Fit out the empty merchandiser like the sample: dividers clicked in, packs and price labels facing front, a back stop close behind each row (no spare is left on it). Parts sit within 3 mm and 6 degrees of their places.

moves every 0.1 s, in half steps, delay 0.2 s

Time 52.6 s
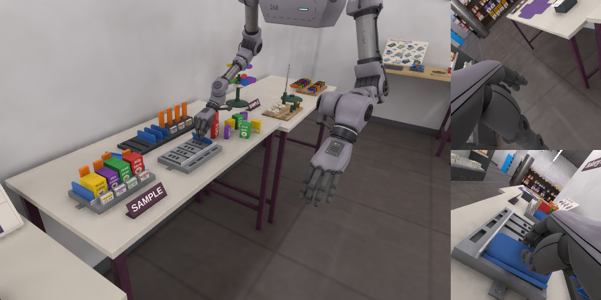C528 R480646567488594467450466421000t517556618i523574626m505568627r489540562l473537556e537551645 L565605409500600500566500575096t515512623i526395624m505394625r484394622l460398603e627562495

Rr500501497l500501498
Rl500501498
hold
Rr500501498l500501499
hold
R508488514
R510482516r500501499l500501499
R512474518
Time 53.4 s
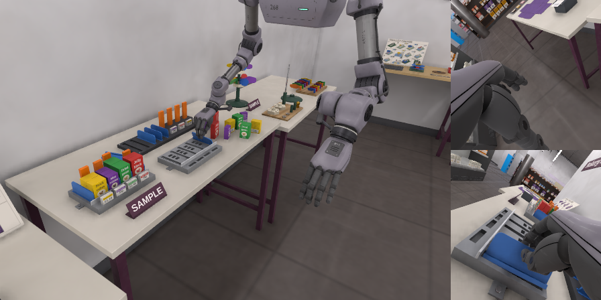C528 R480646567488594467450466421000t517556618i523574626m505568627r488542556l472539552e537551645 L565605409500600500566500575096t515512623i526395624m505394625r484394622l460398603e627562495

R512466522
R512462522t501505497
R512462522t500502499
hold
Rt500499500m500481490
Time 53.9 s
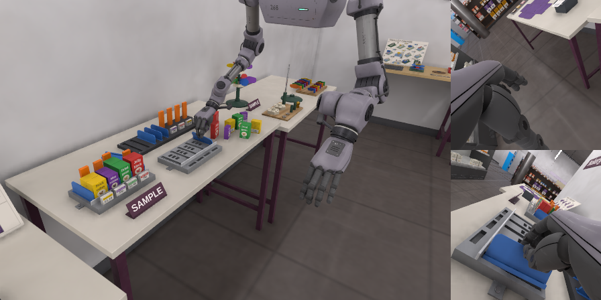C528 R481645567489594469449468420000t518564614i523575627m505570629r488543555l472540551e539551645 L565604409500600500566500575096t515512623i526395624m505394625r484394622l460398603e627562495

hold
hold
hold
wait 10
R512466524492500508500
hold
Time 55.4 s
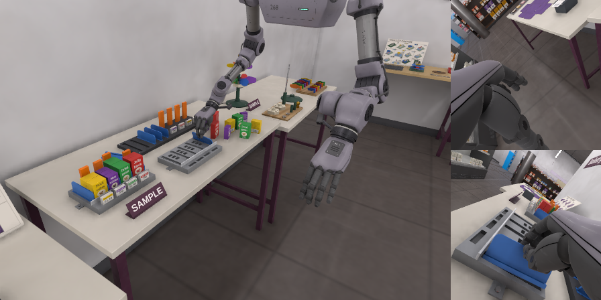C528 R481645567490595469449468420000t518563614i523575627m505570629r488543555l472540551e539551645 L565604409500600500566500575096t515512623i526395624m505394625r484394622l460398603e627562495

hold
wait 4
Rt500499501r500500501
Rt499490505i498481496m500484492r500499503l500499502
R512466522496500504500t498477509i499484498m500489495r500499506l501498505
R512466520500500502500t498471509i499486498m500492496r500498509l500499505
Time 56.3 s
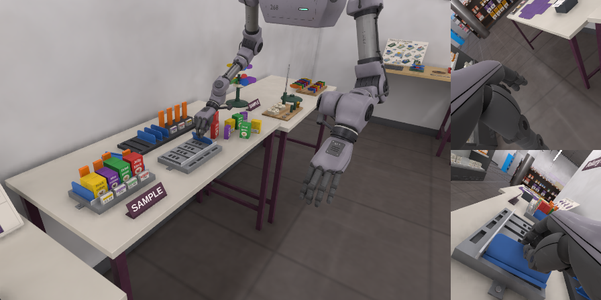C528 R481645567488594468450466420000t518563614i523576627m505570629r488543556l472540551e537550646 L565604408500600499566500575096t515512623i526395624m505394625r484394622l460398603e627562495

R508464516506500500500t498478506i498483498m500489496r500498507l500499505
R506466512508500500500i498478497m500485494r500499505l500499504
R506472512508500500500i498475495m500482492l500499503
R506486512510500500500i498478494m500478490
R504496504510500498500t500499500i500494498m500478491
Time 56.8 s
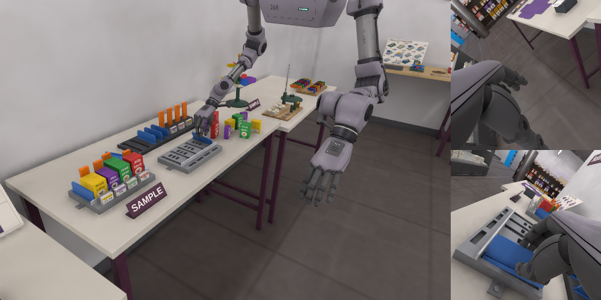C528 R481642568491596472449472419027t515533624i523574627m505577630r489540565l473538558e543551644 L565605409500600500566500575096t515512623i526395624m505394625r484394622l460398603e627562495

R502498504512500496500i500505502m500476490
R504498504512502496500i501508503m500475489
R504500502516502494500m500474488
R500502496538500485500i500503501m500474488
R494506490562500475500m500474487
